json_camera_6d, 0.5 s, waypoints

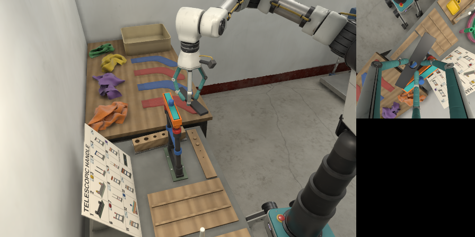R 41 -71 937, 1 76 65, -87 34 -37, 35, tips 0 -29 199, 17 13 198, -17 13 198. Base. Camera 951, -2 -76 -65
{"arm": {"position": [0.041, -0.071, 0.937], "rotation": [0.501, 0.557, -0.663, -0.865, 0.335, -0.373], "gripper": 0.035, "thumb": [0.000, -0.029, 0.199], "index": [0.017, 0.013, 0.198], "middle": [-0.017, 0.013, 0.198]}, "base": [0.000, 0.000, 0.000]}

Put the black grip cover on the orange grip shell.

{"arm": {"position": [-0.035, -0.095, 0.938], "rotation": [0.247, 0.634, -0.733, -0.969, 0.170, -0.180], "gripper": 0.020, "thumb": [0.000, -0.019, 0.197], "index": [0.013, 0.007, 0.196], "middle": [-0.012, 0.007, 0.196]}, "base": [0.000, 0.000, 0.000]}
